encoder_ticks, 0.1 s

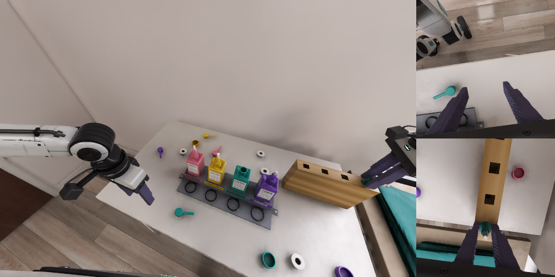R joints 112 78 -118 92 -86 83 -61, 426 -497 169, 0 0 -100, 96 -28 0, 26. L joints 109 63 -123 134 84 -72 53, 321 250 128, 0 0 -100, 28 96 0, 72. Torso joints 395. Base. Camera 151 8 587, 71 7 -71, 10 -100 0
3320,2936,707,3089,1073,2996,1351,26,3288,2768,644,3574,3009,1225,2651,72,395,0,0,2048

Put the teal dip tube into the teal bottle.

3320,2935,707,3089,1073,2996,1351,11,3288,2768,644,3574,3009,1225,2651,72,395,0,0,2048
